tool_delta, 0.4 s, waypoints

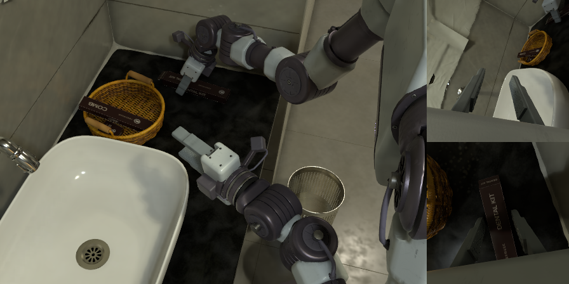R -60 961 999, -35 93 14, 38 1 92, 53. L -46 707 584, -69 9 71, 17 99 4, 50. Camera 968, 2 77 64, 100 -2 0

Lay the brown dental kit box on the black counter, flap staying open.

R516499452500500499507 L501500501
